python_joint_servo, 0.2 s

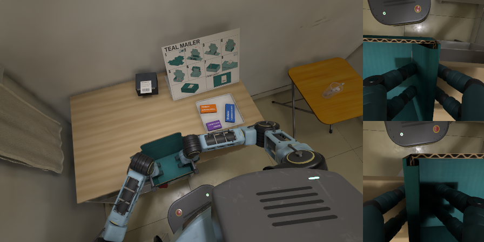R joints 35 29 -72 114 43 -92 -8, 325 -40 817, 1 8 -100, 13 99 8, 30, tips 19 -23 131, 19 23 131, -19 23 131, -19 -23 131. L joints 14 31 -43 121 34 -107 -44, 344 136 836, 0 0 -100, 12 99 0, 17, tips 19 18 130, 19 -15 129, -19 -16 130, -19 17 130. Torso joints 736. Base. Camera 152 75 1701, 38 -20 -90, -48 -88 -1
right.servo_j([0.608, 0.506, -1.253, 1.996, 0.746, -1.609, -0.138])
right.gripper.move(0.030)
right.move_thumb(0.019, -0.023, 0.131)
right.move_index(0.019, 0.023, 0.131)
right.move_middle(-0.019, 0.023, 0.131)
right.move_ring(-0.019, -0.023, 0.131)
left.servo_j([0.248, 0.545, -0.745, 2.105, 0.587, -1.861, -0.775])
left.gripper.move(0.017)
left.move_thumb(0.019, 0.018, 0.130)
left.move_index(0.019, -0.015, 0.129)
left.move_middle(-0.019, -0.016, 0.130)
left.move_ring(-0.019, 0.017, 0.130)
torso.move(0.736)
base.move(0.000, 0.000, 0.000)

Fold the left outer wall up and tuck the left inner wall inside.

right.servo_j([0.598, 0.513, -1.255, 1.987, 0.740, -1.581, -0.146])
right.gripper.move(0.033)
right.move_thumb(0.019, -0.027, 0.132)
right.move_index(0.019, 0.024, 0.131)
right.move_ring(-0.019, -0.024, 0.132)
left.servo_j([0.246, 0.554, -0.732, 2.100, 0.603, -1.854, -0.787])
left.gripper.move(0.001)
left.move_thumb(0.019, 0.007, 0.126)
left.move_index(0.019, -0.001, 0.123)
left.move_middle(-0.019, 0.000, 0.123)
left.move_ring(-0.019, 0.000, 0.123)
torso.move(0.735)
